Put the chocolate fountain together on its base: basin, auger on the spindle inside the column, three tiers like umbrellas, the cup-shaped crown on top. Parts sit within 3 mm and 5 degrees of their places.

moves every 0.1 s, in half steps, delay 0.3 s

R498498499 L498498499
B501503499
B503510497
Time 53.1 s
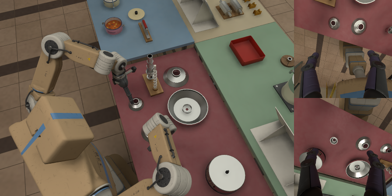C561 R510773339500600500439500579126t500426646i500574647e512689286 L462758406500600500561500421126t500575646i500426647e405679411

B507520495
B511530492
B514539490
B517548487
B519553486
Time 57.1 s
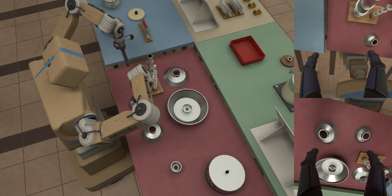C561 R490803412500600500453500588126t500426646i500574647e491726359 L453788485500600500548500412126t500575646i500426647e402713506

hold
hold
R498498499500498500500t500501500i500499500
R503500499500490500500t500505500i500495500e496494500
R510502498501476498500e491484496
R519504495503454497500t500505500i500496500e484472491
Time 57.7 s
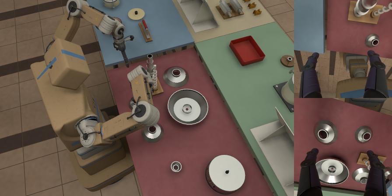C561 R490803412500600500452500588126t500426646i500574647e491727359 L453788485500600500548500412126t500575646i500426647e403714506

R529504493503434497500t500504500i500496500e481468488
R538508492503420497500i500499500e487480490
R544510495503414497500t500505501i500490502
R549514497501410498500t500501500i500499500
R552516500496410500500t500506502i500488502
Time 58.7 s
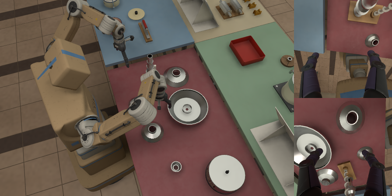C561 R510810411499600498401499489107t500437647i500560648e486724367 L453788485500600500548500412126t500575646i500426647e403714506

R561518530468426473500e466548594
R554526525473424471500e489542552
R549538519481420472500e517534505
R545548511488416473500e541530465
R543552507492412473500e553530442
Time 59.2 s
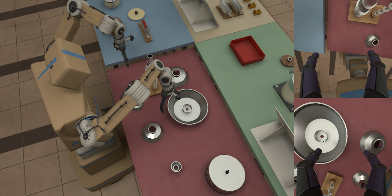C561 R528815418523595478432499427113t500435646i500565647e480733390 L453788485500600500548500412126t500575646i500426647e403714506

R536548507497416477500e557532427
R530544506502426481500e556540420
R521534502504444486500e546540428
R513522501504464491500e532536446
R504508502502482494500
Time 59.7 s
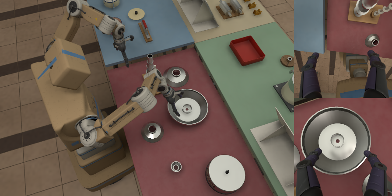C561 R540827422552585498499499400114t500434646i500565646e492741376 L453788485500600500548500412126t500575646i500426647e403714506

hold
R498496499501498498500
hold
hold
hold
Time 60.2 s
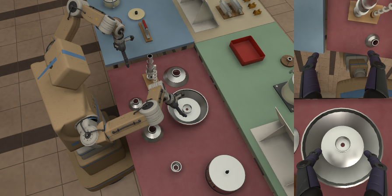C561 R543832422556582512521500402114t500434646i500565646e496745369 L453788485500600500548500412126t500575646i500426647e403714506

hold
R496496500
hold
R496496500
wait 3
R510512502t500514500i500488500
R523528503e508538508
R531538504t500512500i500488500e510552507
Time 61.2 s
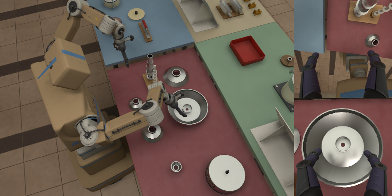C561 R543831422556582512522500402114t500434646i500565646e496745369 L453788485500600500548500412126t500575646i500426647e403714506

R529538504t500505500i500488500
R524530504i500488500
R518524503503500499500t500503500i500488500
R510514502t500505500i500488500
R502506501t500508500i500488500
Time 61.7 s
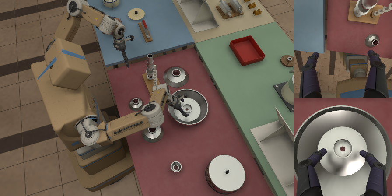C561 R548839424556582512522499402087t500448646i500552647e497752370 L453788485500600500548500412126t500575646i500426647e403714506

R500500500t500509500i500489500
Rt500509500i500495500
Rt500510500i500501500
Rt500500499i500498500
Rt500507499i500484497
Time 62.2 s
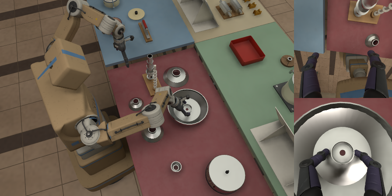C561 R552843424556582513522500402062t500457646i500536647e498756371 L453788485500600500548500412126t500575646i500426647e403714506

Rt500516496i500469491
R497492501t500524494i500462486
R497486501i500464487
R497474501t500526494i500463487
R496466498
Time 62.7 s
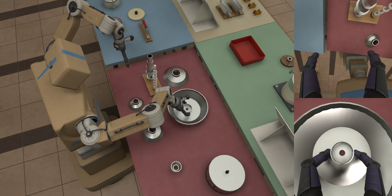C561 R552843424556582513522500402054t500461646i500533646e498756371 L453788485500600500548500412126t500575646i500426647e403715506

R496468498
R496472498
R498482499
hold
hold
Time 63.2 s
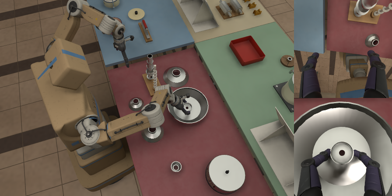C561 R551838424556582513522500402054t500462646i500532646e497753370 L453788485500600500548500412126t500575646i500426647e403714506

R496494498
R497492497
R504488486
R513480471500504500500
R526470448500508500500
R538460427500510500500
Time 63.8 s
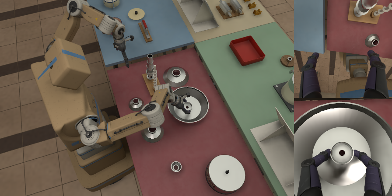C561 R552837424556582513522500402054t500462646i500532646e498752369 L453788485500600500548500412126t500575646i500426647e403714506

R545456415500510500500
R546454413500510500500e507492438
R546454413500512500500e505496443
R545454410500512500500
R544452412500512500500
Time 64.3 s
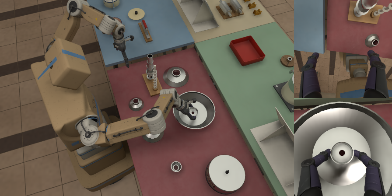C561 R561829407557582509515500401054t500462646i500532647e499748355 L453788485500600500548500412126t500575646i500426647e403714506

R544452408498512499500
R542454407498510499500e498500460
R539454408498510499500
R539454404500510500500
R536454405500510500500
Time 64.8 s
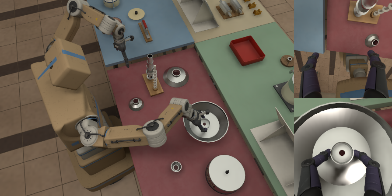C561 R573818384557582503505500400054t500462646i500532647e499745341 L453788485500600500548500412126t500575646i500426647e403714506

R533456401499508497500
R531462402499508497500
R527470401500508500500
R526476398500508500500
R523484395
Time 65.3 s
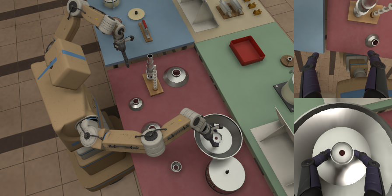C561 R584809358557582498497500400054t500462646i500532647e497744332 L453788485500600500548500412126t500575646i500426647e402714506

R520492393499504497500
R513506403498506499500
R510516420498506499500
R505522448
R500522474499504497500
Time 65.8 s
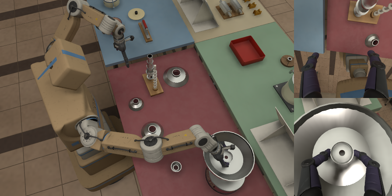C561 R591806334557582496492500400054t500462646i500532647e496745328 L453788485500600500548500412126t500575646i500426647e402714507

R496512494
R494500499
hold
hold
hold
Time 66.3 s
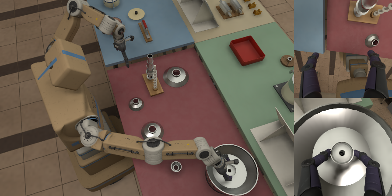C561 R593812321557582493489500401054t500462646i500532647e497751328 L453788485500600500548500412126t500575646i500426647e402714507

hold
R490494502
R490492504
hold
R492492503
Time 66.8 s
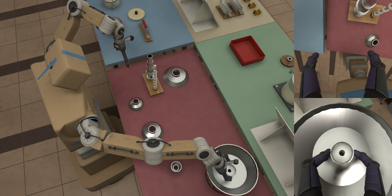C561 R593812321557582493489500401054t500462646i500532647e497751328 L453788485500600500548500412126t500575646i500426647e402714507

hold
hold
R493504501
R493514501
R493524501
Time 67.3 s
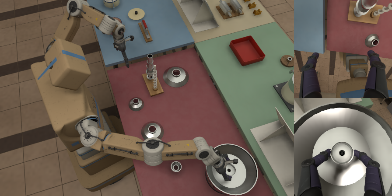C561 R593812322557582493489500401054t500462646i500532647e497750327 L453788485500600500548500412126t500575646i500426647e402714507

R493526501
R493524501
R493520501
R493514501
R493508501
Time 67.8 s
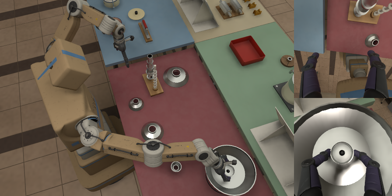C561 R593818322557582493489500401054t500462646i500532647e497754326 L453788485500600500548500412126t500575646i500426647e402714507

R495502502
hold
hold
R495494502
hold
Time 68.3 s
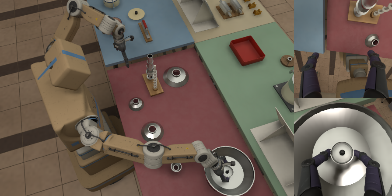C561 R593822322557582493488500401054t500462646i500533647e497755325 L453788485500600500548500412126t500575646i500426647e402714507

Ri500462485
hold
R496496500t500521496i500467489
R495498502500498500500t500509499i500486497 L489494511501502498500
R495498502500496500500t500499500i500501500 L479490524502506494500e472486510
R493500501500496500500t500497500i500503500 L474490530e461478510
R493498501t500495500i500504500 L474490530e465480505
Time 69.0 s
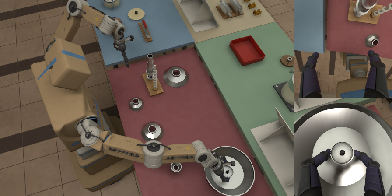C561 R593822322557582494489500401054t500462646i500533647e497755326 L453788486500600500547500412126t500575646i500426647e402714507

R487488501500498500500t500488500i500514500 L481492520e480488502
R477474503501496498500t500491500i500515500 L490496509
R462448508501488494500t500495500i500511500
R445426516501478492500i500503500
R435418529501472492500t500501500i500499500
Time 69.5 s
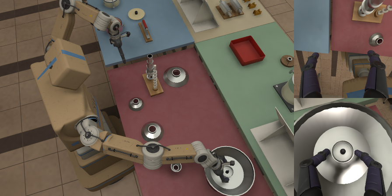C561 R591820322557582495492500400077t500452646i500545647e495753321 L448786491502600501545500411126t500575646i500426647e394710509

R435418544501468494500
R438426563500466496500
R443438578502466496500
R445448588502468494500
R444456591502468494500
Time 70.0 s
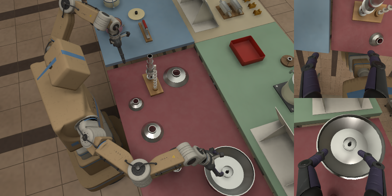C561 R577801332563577510516500401079t500452646i500548647e483748303 L448786491502600501545500411126t500575646i500426647e394710509

R440462590502470494500
R438466589504470495500
R437468593505470493500e494490498
R437472593505470493500
R435472592505470493500
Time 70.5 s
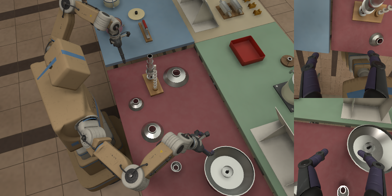C561 R562791355562573528542499409079t500452646i500548647e480747299 L448786491502600501545500411126t500575646i500426647e394710509

R433476591507470494500
R433476591508470492500
R434478589508472492500
R432480593509470493500
R433480591509470493500e508484517
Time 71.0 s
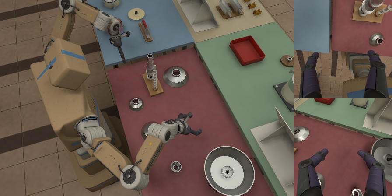C561 R546784378558567547564499423079t500452646i500548647e479745299 L448786491502600501545500411126t500575646i500426647e394710509

R431480590509470493500
R430482592509472493500
R431484590510472496500
R431484590510470496500
R431484590511470494500e520484539
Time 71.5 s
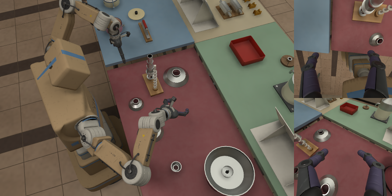C561 R529780402548560564580499441079t500452646i500548647e482741304 L448786491502600501545500411126t500575646i500426647e394710509

R433484591513472495500e521482544
R432486593512472497500
R434488594512470497500
R440492594512470497500
R448496591512472497500
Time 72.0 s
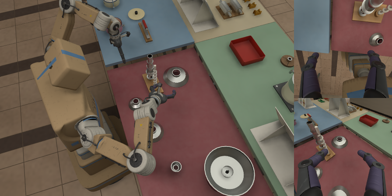C561 R512776426533551579593500462079t500452646i500548647e487737315 L448786491502600501545500411126t500575646i500426647e394710509

R461500577510476498500
R479502554509484499500
R492500529507492499500
R495500511503496499500
R497498501
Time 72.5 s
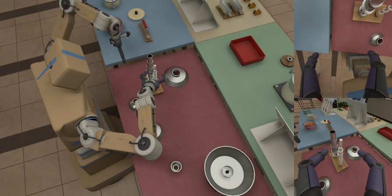C561 R500776446516544589598500483079t500452646i500548647e494738329 L448786492502600501545500411126t500575646i500426647e394710509

hold
hold
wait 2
R502498496 L496496500
hold
hold
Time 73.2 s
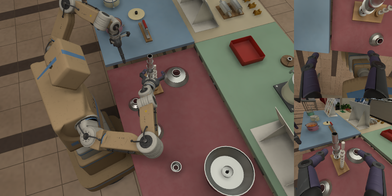C561 R500777448514543589599500484079t500452646i500548647e494739330 L448786492502600501545500411126t500575646i500426647e394710509

hold
R499502513t500510500i500490500e504496517
R502508527t500511500i500488500e508500532
R504514536i500488500e511504540
R503516538t500511500i500488500e511508540
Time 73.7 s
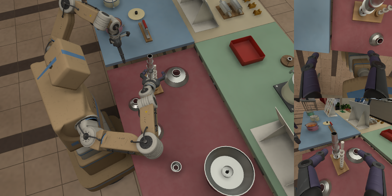C561 R501777448514543589599500484076t500453646i500546647e495739330 L448786492502600501545500411126t500575646i500426647e394710509

R502512536503502499500t500511500i500488500e509506541
R500512530t500511500i500488500
R501508524t500512500i500487500
R501506518t500512500i500487500
R500502511t500512500i500487500
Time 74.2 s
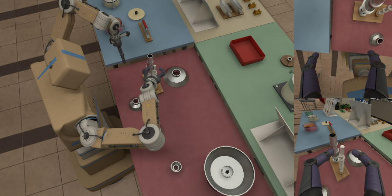C561 R502781457515542589599500484040t500471646i500528647e497740340 L448786492502600501545500411126t500575646i500426647e394710509

Rt500502499i500495498
Rt500510497i500484494
Rt500502499i500496498
Rt500511497i500485495
Rt500518492i500475488
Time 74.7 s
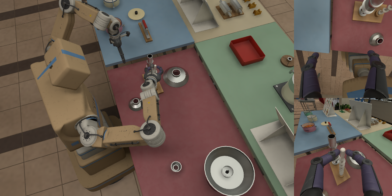C561 R503782460515542590599500484012t500484645i500513645e497741342 L448786492502600501545500411126t500575646i500426647e394710509

R498490499t500522489i500470483
R498482499
R497470501t500519490i500473485
R498462499t500518491i500475486
R496464498t500517492i500475487
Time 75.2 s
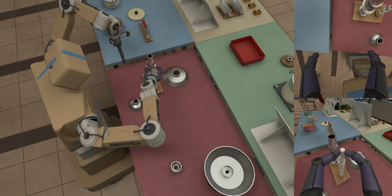C561 R503781460515542590599500484006t500487645i500510645e497740342 L448786492502600501545500411126t500575646i500426647e394710509

R496470498i500476487
hold
R497492501
Ri500476488
Rt500516493
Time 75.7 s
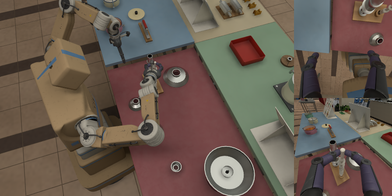C561 R502774460515542590599500484007t500487645i500510645e496736342 L448786492502600501545500411126t500575646i500426647e394710509

R499496497
R508492486500504500500
R519488471500510500500i500477489
R537480448500518500500t500516493i500478489
R550472430500524500500t500515493i500479489
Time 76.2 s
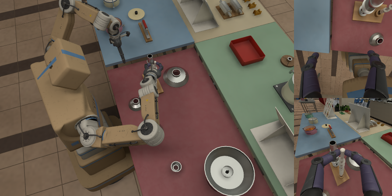C561 R503774460515542590599500483007t500486645i500510645e496736342 L448786492502600501545500411126t500575646i500426647e394710509

R557466418500530500500t500514494i500480490
R558466416498532499500e477484442
R559464412498532499500i500481490e473484445
R557464411498532499500t500513494i500481491e474490448
R557466411500532500500i500482491e477496453
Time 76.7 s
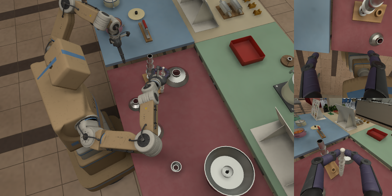C561 R517767442535542584592500462007t500486645i500510645e491734327 L448786492502600501545500411126t500575646i500426647e394710509

R557464411500532500500
R556464411498532499500
R556464411498532499500
R556468409498532499500
R554472410498532499500
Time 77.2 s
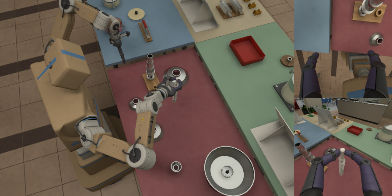C561 R533759418556542572579500438007t500486645i500510645e485733314 L448786492502600501545500411126t500575646i500426647e394710509

R554474410500532500500e483496480
R556474409500532500500
R557474407498534499500
R554480410498532499500
R554480410498532499500
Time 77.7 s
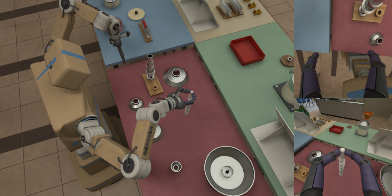C561 R548752394573542554559500419007t500486645i500510645e480734306 L448786492502600501545500411126t500575646i500426647e394710509

R555480406500532500500
R555482408500532500500
R554486408498532499500e498494504
R556486409498532499500e499492506
R556486409499532497500e504492510
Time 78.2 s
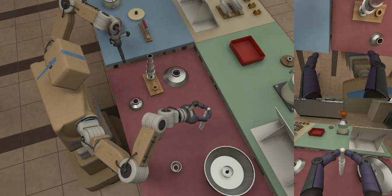C561 R562749371584542534537500407007t500486645i500510645e479735304 L448786492502600501545500411126t500575646i500426647e394710509

R555488406499534497500
R554488408498534499500
R556492409498534499500
R556494411498534499500
R551502415499534497500
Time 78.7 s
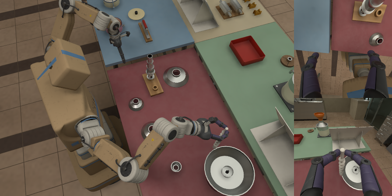C561 R577746346590542509510500400007t500486645i500510645e478735304 L448786492502600501545500411126t500575646i500426647e394710509

R546506424499532497500
R530520450499524497500
R513528479499514497500
R502534494
R498532499
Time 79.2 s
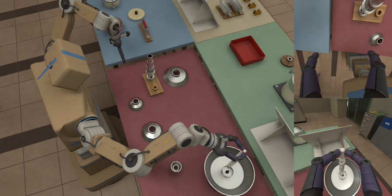C561 R592749323589543482480500402007t500486645i500510645e483733311 L448786492502600501545500411126t500575646i500426647e394710509

R496522500
R495506502500500500500
hold
R497494503
R497496501
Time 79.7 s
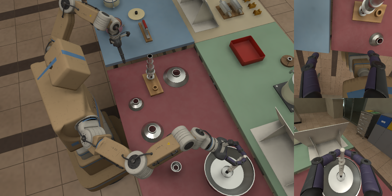C561 R592756322588542479477499403007t500486645i500510645e484737309 L448786491502600501545500411126t500575646i500426647e394710509

R496500500
R495506502
R495508502501500498500
R495508502
R495508502
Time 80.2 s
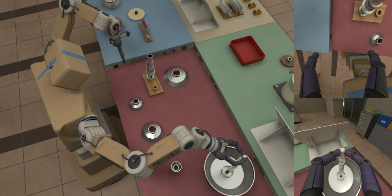C561 R592756322588542479477500403007t500486645i500510645e484737309 L448786492502600501545500411126t500575646i500426647e394710509

R496508500
R496508500
R496508500
R497508501
R497508501
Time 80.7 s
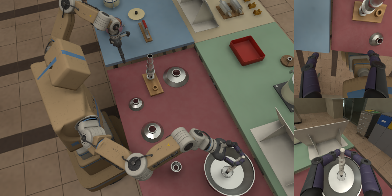C561 R592760322589542480477500403007t500486645i500510645e484739308 L448786492502600501545500411126t500575646i500426647e394710509

R497508501
R495506502
R496504500
R496500500
hold
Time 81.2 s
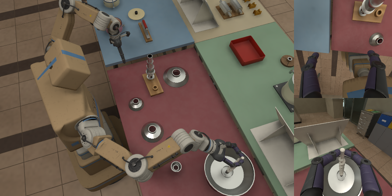C561 R592763322589542480478500403007t500486645i500510645e484740307 L448786492502600501545500411126t500575646i500426647e394710509

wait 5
R495496502
hold
hold
R497496501500498500500t500511495i500484492
R497496501500496500500t500505498i500493497
